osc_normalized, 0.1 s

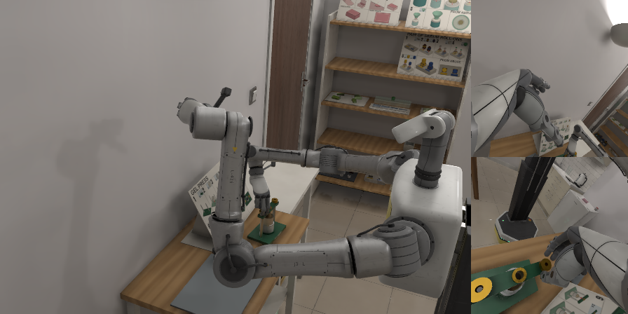R 646 -403 157, 0 0 -100, -58 82 0, 33, tips 15 26 134, 26 75 135, 6 76 135, -11 44 71. L 651 109 768, -4 -89 -45, -98 13 -16, 104, tips 9 10 133, 25 -112 135, 7 -113 135, -11 -113 131. Base. Camera 101 1242 1252, 34 -83 -44, -92 -39 3

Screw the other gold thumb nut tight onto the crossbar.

[-0.001, 0.001, -0.003, 0.007, -0.004, 0.001, 0.35, 0.000, 0.000, 0.000, 0.000, 0.000, 0.000, 0.000, 0.000, 0.000, 0.000, 0.000, 0.000, 0.000, 0.000, 0.000, 0.000, 0.000, 0.000, -1.00, 0.000, 0.000, 0.000, 0.000, 0.000, 0.000, 0.000, 0.000, 0.000, 0.000, 0.000, 0.000, 0.000, 0.000, 0.000]
